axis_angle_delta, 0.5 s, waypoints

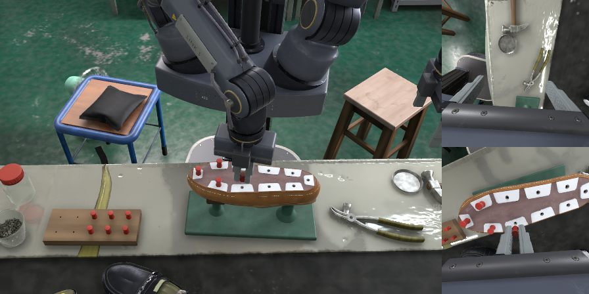R 458 79 190, 0 0 -100, 0 100 0, 11. L 277 433 255, 0 0 -100, 98 19 0, 110. Base. Camera 1009 159 886, -66 -15 -74, -23 97 0

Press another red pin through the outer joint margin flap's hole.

right position: 0.0 0.0 -0.6; rotation: 0.79 0.24 0.57 0.4; gripper: 0.0
left position: -0.1 0.0 0.0; rotation: 0.65 0.73 -0.23 0.2
base: 0.0 0.0 0.0
